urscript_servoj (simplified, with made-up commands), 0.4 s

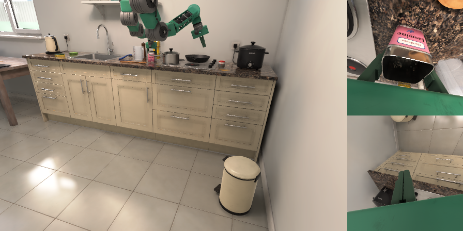R joints -18 -51 72 92 123 118 103, 397 -177 1135, 36 -18 -92, -71 58 -39, 0. L joints 47 4 43 45 155 92 145, 414 661 976, 20 16 -97, -63 78 0, 73. Torso joints 499. Base. Camera -606 -1290 1271, 51 76 -41, 84 -55 2
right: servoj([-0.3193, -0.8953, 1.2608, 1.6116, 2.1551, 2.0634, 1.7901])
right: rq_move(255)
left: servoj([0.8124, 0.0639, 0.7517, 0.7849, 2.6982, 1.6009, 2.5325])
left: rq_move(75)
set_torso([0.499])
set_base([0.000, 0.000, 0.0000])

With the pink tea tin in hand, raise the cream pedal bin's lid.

right: servoj([-0.3013, -0.9037, 1.2495, 1.6212, 2.1628, 2.0227, 1.7467])
left: servoj([0.8120, 0.0468, 0.7996, 0.8122, 2.6636, 1.6755, 2.5032])
left: rq_move(103)
set_base([0.000, 0.000, 0.0003])
